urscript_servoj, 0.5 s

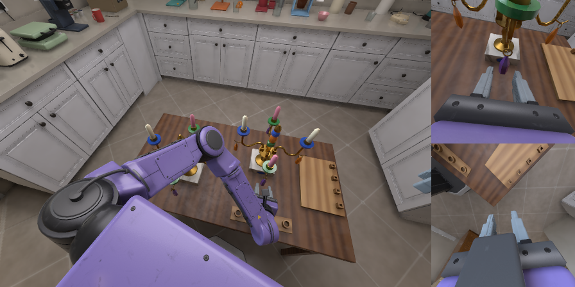R joints 128 61 57 93 -37 -110 -6, 519 -361 406, 0 0 -100, 93 -36 0, 34. L joints 74 -6 50 94 -117 -121 -1, 437 -22 115, 85 19 -49, 22 -98 -1, 41. Torso joints 822. Base. Head 29 54. Camera 114 35 808, 51 28 -81, 48 -88 0
servoj([2.2359, 1.0599, 0.9895, 1.6212, -0.6423, -1.9199, -0.1079]) # right
rq_move(164) # right
servoj([1.2952, -0.1062, 0.8670, 1.6401, -2.0335, -2.1059, -0.0143]) # left
rq_move(145) # left
set_torso([0.822])
set_base([0.000, 0.000, 0.0000])
set_head([0.4983, 0.9481])

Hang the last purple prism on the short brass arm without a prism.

servoj([2.2352, 1.0609, 0.9893, 1.6224, -0.6440, -1.9184, -0.1084]) # right
servoj([1.3219, -0.0859, 1.0007, 1.8588, -1.7550, -2.4896, 0.1950]) # left
rq_move(0) # left
set_head([0.4966, 0.9479])
